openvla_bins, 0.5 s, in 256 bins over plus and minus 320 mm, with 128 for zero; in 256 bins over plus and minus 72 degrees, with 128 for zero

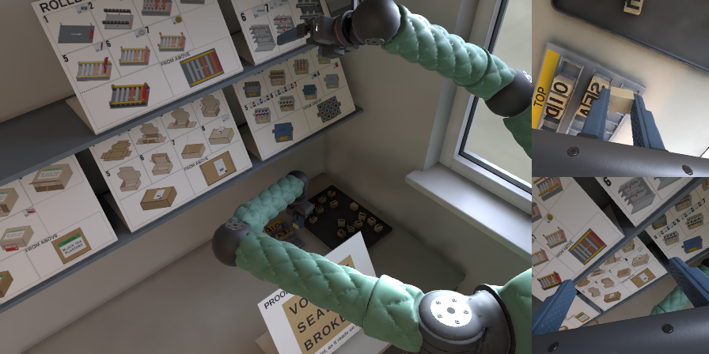R 83 -293 1058, -59 -1 81, 81 3 59, 110. L 120 174 1816, 5 74 67, 73 43 -53, 25. Base. Camera 1442, -5 -74 -67

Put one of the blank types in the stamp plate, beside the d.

128 128 128 128 128 128 255 81 135 133 130 144 142 0 128 128 128
